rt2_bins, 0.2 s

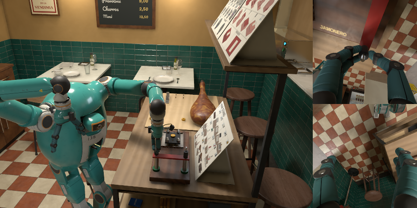R 301 -321 1194, 0 0 -100, 0 100 0, 126, tips 0 -75 146, 12 74 147, -12 74 147. L 535 -4 1040, -3 3 -100, 62 -78 -4, 11, tips 0 14 145, 12 -14 146, -12 -14 146. Base. Camera 1038 -911 1767, -44 79 -42, 87 49 1

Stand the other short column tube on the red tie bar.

0 128 128 128 128 128 128 0 128 128 128 128 128 128 128 128 128 128 128 123 128 128 128 254 128 128 128 128 128 128 128 128 128 128 128 128
